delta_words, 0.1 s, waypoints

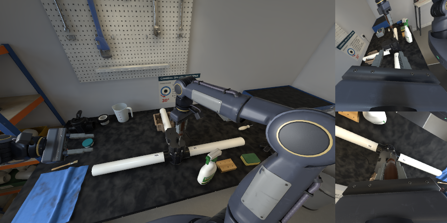R 66 411 401, -1 100 1, -76 0 -65, 27. L -301 370 287, 89 30 35, 17 48 -86, 42. Base. Camera 744, 0 60 80, 100 0 0

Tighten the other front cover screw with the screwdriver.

R right 5 away 1 ccw 41 close 27 L right 0 tipnear 1 B500500500
